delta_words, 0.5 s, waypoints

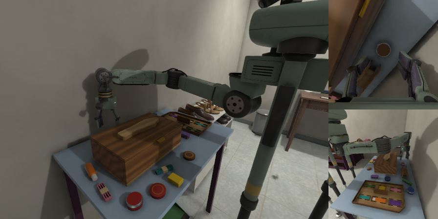R -271 363 705, 0 100 0, -100 0 8, 78. Base. Camera 456, 1 36 93, 100 -3 0

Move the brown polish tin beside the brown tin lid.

R left 1 down 65 near 7 tipaway 0 B500500500
